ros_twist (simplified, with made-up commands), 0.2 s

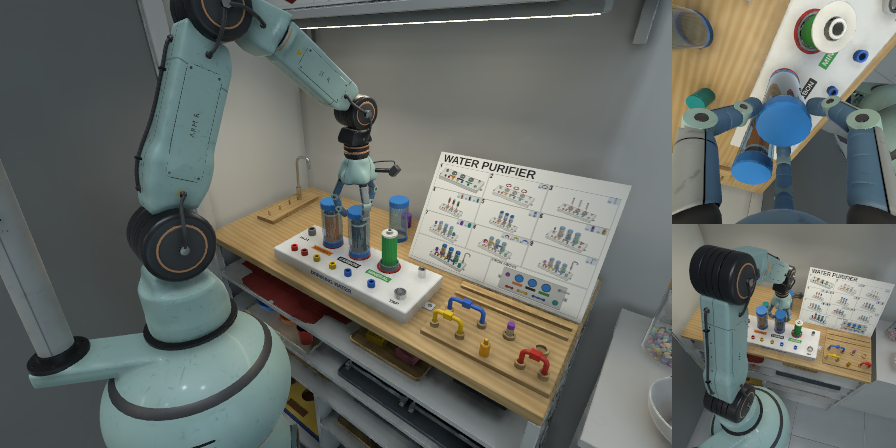R 230 -367 162, 0 0 -100, -64 77 0, 53, tips 0 -35 146, 30 18 146, -30 17 146. Base. Camera -599 -226 591, 87 -9 -48, -13 -99 -5

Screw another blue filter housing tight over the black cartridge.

twist: {linear: {x: 0.004, y: 0.005, z: -0.002}, angular: {x: 0.00, y: 0.00, z: 0.80}}
gripper: {position: 0.060}
thumb: {thumb_x: 0.000, thumb_y: -0.025, thumb_z: 0.000}
index: {index_x: 0.017, index_y: 0.010, index_z: 0.001}
middle: {middle_x: -0.021, middle_y: 0.012, middle_z: 0.001}
cmd_vel: {linear: {x: 0.000, y: 0.000}, angular: {z: 0.00}}
